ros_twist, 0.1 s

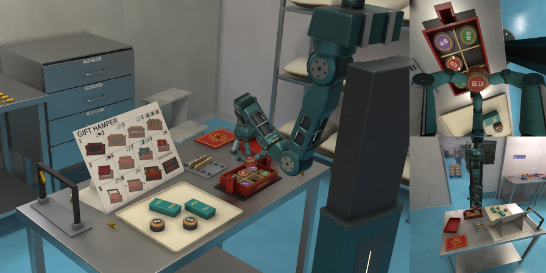R 403 7 120, -17 -10 -98, -86 49 10, 43, tips 0 -31 137, 26 15 136, -25 15 136. Base. Camera -916 1076 936, 77 -50 -40, -53 -84 4

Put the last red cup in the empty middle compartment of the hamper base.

twist: {linear: {x: -0.011, y: -0.083, z: -0.035}, angular: {x: -0.02, y: 0.05, z: 0.00}}
gripper: {position: 0.028}
thumb: {thumb_x: 0.000, thumb_y: 0.000, thumb_z: 0.000}
index: {index_x: 0.000, index_y: 0.000, index_z: 0.000}
middle: {middle_x: 0.000, middle_y: 0.000, middle_z: 0.000}
cmd_vel: {linear: {x: 0.000, y: 0.000}, angular: {z: 0.00}}
